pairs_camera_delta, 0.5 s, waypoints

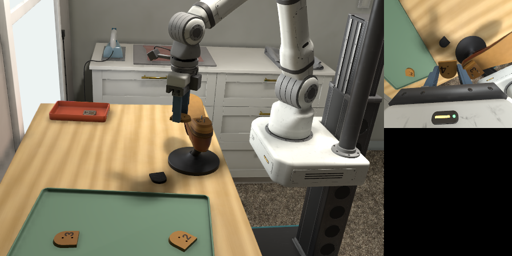R -31 -37 1117, -8 90 43, 33 -38 87, 44. Base. Camera 653, 7 -90 -43

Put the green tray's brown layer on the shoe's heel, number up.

position x=+52 y=-25 z=+49 rotation rx=-2.6 ry=+33.6 rz=+15.8 grip=-8 | base forward=+0 left=+0 turn_left=+0.0
